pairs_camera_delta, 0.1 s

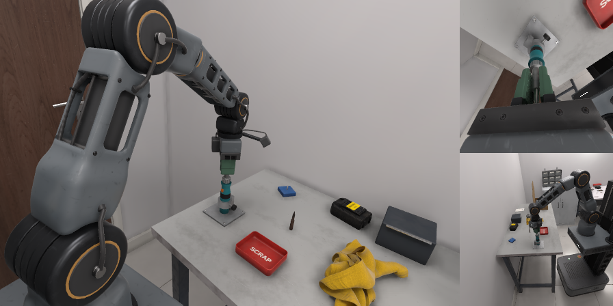R -8 45 738, -7 91 41, 12 41 -90, 13. Base. Camera 1317, 7 -91 -40

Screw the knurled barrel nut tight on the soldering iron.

position x=+0 y=+0 z=+0 rotation rx=-1.8 ry=+24.3 rz=+10.8 grip=-13 | base forward=+0 left=+0 turn_left=+0.0
